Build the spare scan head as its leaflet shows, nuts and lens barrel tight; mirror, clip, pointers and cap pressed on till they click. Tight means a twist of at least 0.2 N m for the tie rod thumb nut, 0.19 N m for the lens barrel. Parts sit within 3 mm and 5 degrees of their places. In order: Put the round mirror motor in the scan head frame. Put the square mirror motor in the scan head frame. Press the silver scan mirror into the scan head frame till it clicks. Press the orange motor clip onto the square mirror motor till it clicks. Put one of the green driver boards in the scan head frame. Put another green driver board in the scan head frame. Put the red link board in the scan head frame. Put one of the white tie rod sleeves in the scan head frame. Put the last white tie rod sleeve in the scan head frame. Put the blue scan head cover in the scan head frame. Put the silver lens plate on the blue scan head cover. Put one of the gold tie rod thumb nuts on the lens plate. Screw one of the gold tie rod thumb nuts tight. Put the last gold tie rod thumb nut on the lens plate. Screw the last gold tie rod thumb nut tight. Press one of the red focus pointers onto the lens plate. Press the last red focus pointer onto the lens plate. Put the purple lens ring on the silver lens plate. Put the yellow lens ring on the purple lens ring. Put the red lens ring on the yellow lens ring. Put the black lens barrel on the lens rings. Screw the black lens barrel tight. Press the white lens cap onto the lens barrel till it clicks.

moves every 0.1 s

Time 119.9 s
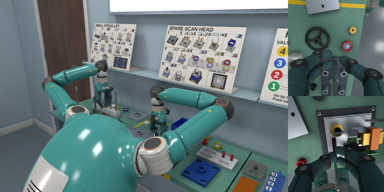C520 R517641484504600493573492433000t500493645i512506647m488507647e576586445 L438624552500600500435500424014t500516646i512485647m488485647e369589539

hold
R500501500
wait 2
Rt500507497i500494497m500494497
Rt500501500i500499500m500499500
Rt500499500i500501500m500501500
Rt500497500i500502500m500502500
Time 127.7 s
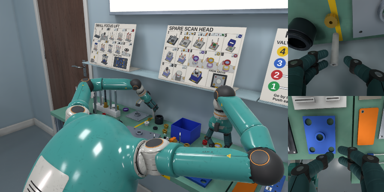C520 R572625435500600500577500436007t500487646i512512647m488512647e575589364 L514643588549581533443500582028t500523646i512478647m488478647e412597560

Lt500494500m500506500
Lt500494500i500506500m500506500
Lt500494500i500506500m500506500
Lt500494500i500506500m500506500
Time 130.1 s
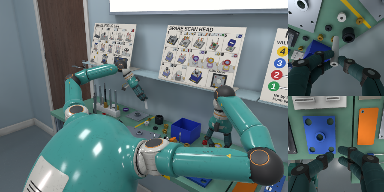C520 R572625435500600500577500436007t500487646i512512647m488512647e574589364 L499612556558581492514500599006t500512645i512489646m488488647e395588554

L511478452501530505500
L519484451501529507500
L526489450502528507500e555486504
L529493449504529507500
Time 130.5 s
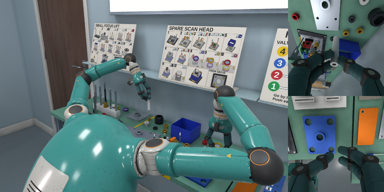C520 R572625435500600500577500436007t500487646i512512647m488512647e575589364 L506605535542586471554501584006t500512645i512489646m488488647e414584556

R500500500 L528495447504529506500
L523497445503528504500
L516498443501528501500
L507500442498529499500
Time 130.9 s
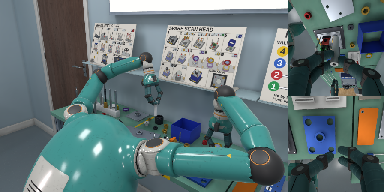C520 R572625435500600500577500436007t500487646i512512647m488512647e575589364 L515603511522590462584502554006t500512645i512489646m488488647e437580553

L498501441495529498500
L494502445493526498500
L493503454493522499500e522503493
L494508466495516500500e517505495
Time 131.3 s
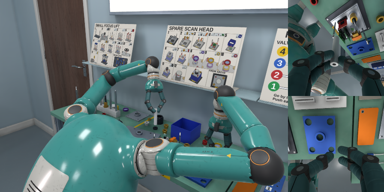C520 R572625435500600500577500436007t500487646i512512647m488512647e575589364 L513604487506586449598503517006t500512645i512489646m488488647e449582550

L497514480497509499500
L498515491498504500500
L499508497
hold
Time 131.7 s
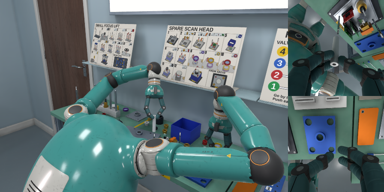C520 R572625435500600500577500436007t500487646i512512647m488512647e575589364 L512609482502584446600503508006t500512645i512489646m488488647e452585550

hold
hold
L501503500506500500500
L502505499510500501500
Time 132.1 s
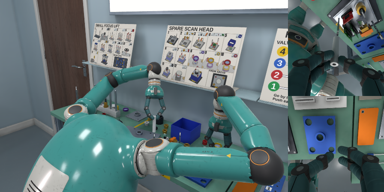C520 R572625435500600500577500436007t500487646i512512647m488512647e575589364 L512610481502587451600503508006t500512645i512489646m488488647e453585550

L502504499508500501500
hold
hold
hold
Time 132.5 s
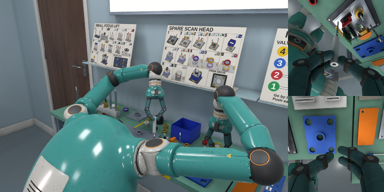C520 R572625435500600500577500436007t500487646i512512647m488512647e575589364 L512610481501589455600503509006t500512645i512489646m488488647e454582548

hold
L499502499499500500500
L499504499
L499506500499500500500
L500506500
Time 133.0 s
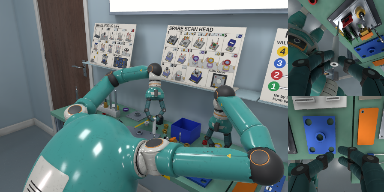C520 R572625435500600500577500436007t500487646i512512647m488512647e575589364 L512612481501589454600503509006t500512645i512489646m488488647e454584549

L500505500
L500504500
L500503500
hold
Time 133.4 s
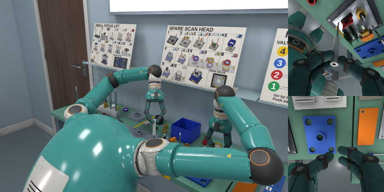C520 R572625435500600500577500436007t500487646i512512647m488512647e575589364 L512614481501589454600503509006t500512645i512489646m488488647e454585549

hold
hold
L500510500
L500519500
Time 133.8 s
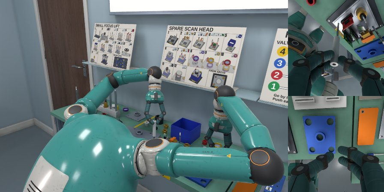C520 R572625435500600500577500436007t500487646i512512647m488512647e575589364 L512617481501589454600503509006t500512645i512489646m488488647e454585549

L500524501
L500523500
L500523500
L500523500
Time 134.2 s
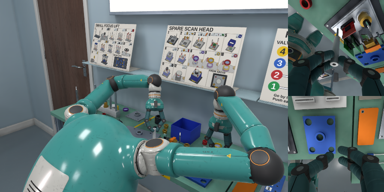C520 R572625435500600500577500436007t500487646i512512647m488512647e575589364 L512625481501589454600503509006t500512645i512489646m488488647e454591551

L500523500
L500522500
L500518501
L500513501
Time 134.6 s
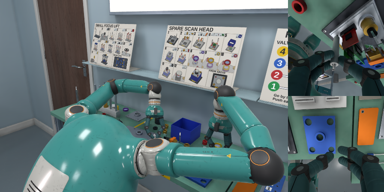C520 R572625435500600500577500436007t500487646i512512647m488512647e575589364 L512635481501589454600503509006t500512646i512489646m488488647e454595552

L500510501
L500509500
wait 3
L500500500
hold
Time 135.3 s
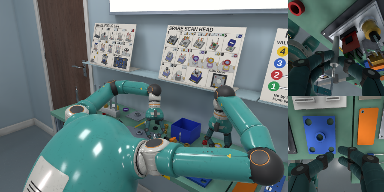C520 R572625435500600500577500436007t500487646i512512647m488512647e575589364 L512638481501589454600503509006t500512645i512489646m488488647e454597553

hold
hold
L500500500
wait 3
Lt500496498i500502499m500505498
L500501500t500499500i500501500m500501500
L500502501t500501500i500499500m500499500
Lt500502500i500497500m500498500
Lt500503500i500496500m500496500
Lt500504500i500495500m500496500
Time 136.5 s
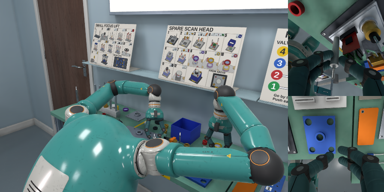C520 R572625435500600500577500436007t500487646i512512647m488512647e575589364 L512638481501589454600503509011t500514646i512486646m488485647e454597553

Li500497500
Lt500503500
Lm500500499
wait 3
L500498500
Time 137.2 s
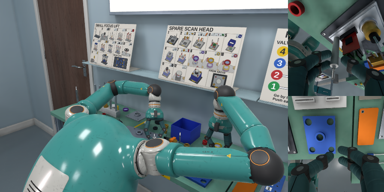C520 R572625435500600500577500436007t500487646i512512647m488512647e575589364 L512638481501589454600503509018t500518646i512484646m488483646e454597553

L500490500
L500483500
L500480500
L500479500
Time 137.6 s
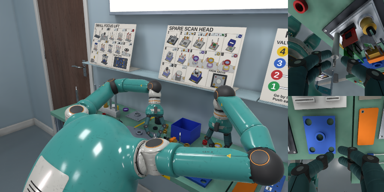C520 R572625435500600500577500436007t500487646i512512647m488512647e575589364 L512632481501589454600503509018t500518646i512484646m488483646e454594552

L499479501
L498479505500497500500
L494478515500491500500
L489476525500485500500
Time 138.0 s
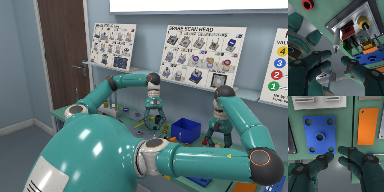C520 R572625435500600500577500436007t500487646i512512647m488512647e575589364 L512624483503589454599503512018t500518646i512484646m488483646e450590552

L485473535500479499500
L483472541500475499500
L481476544500473500500
L481482545501473500500
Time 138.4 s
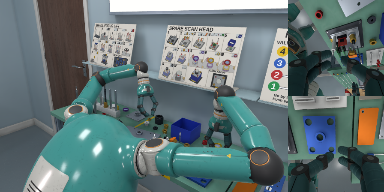C520 R572625435500600500577500436007t500487646i512512647m488512647e575589364 L504612501521589459588502548018t500518646i512484646m488483646e430585556

L481484545501473500500e450492499
L481484544501473500500
L482483543501473500500
L484482541501475500500
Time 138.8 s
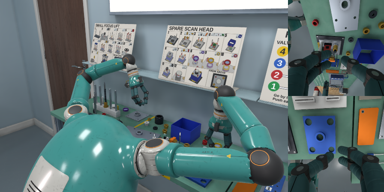C520 R572625435500600500577500436007t500487646i512512647m488512647e575590364 L497605521536589471561501579018t500518646i512484646m488483646e411583556

L486484534501479500500
L490487524501484500500
L495493512
L499498504500498500500
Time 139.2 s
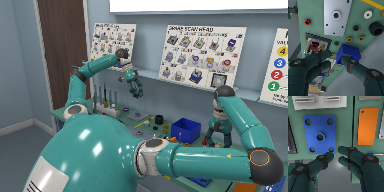C520 R572625435500600500577500436007t500487646i512512647m488512647e575589364 L492599531541589481541500591018t500518646i512484646m488483646e404582554

hold
L500500500
hold
B500502500
B500506500
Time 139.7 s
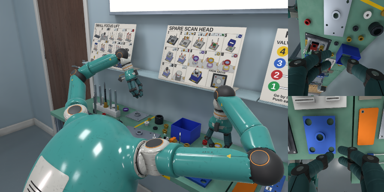C520 R572625435500600500577500436007t500487646i512512647m488512647e574589364 L492599532541589481541501591018t500518646i512484646m488483646e403582554

B500510499
B499513499
B499517499
B499520499
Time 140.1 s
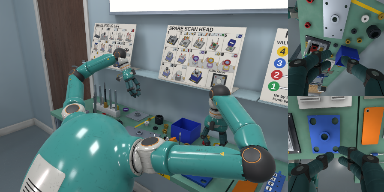C520 R567625438500600500576500436007t500487646i512512647m488512647e570589367 L488599535541589481541500591018t500518646i512484646m488483646e399582557

B499523499
B499526499
B499529499
B499532499
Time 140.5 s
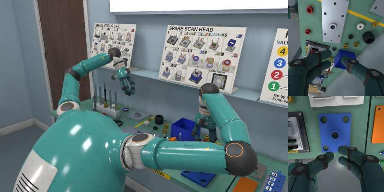C520 R560625443500600500576500435007t500487646i512512647m488512647e561589373 L481599541541589481542500591018t500518646i512484646m488483646e391582564

B499534498
B499535498
B499537498
B499538498
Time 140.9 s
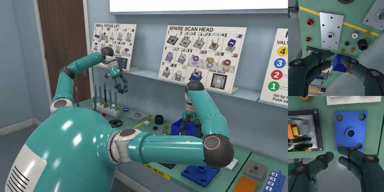C520 R547625453500600500576500435007t500487646i512512647m488512647e549589382 L469599551541589480542501591018t500518646i512484646m488483646e380582574

B499539498
B499539498
B499539498
B499539498
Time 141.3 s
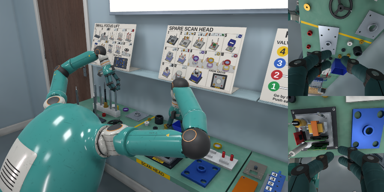C520 R534625463500600500575500434007t500487646i512512647m488512647e535589392 L456599561541589480543501590018t500518646i512484646m488483646e367582585

B499538499
B498537499
B498535498
B499533498
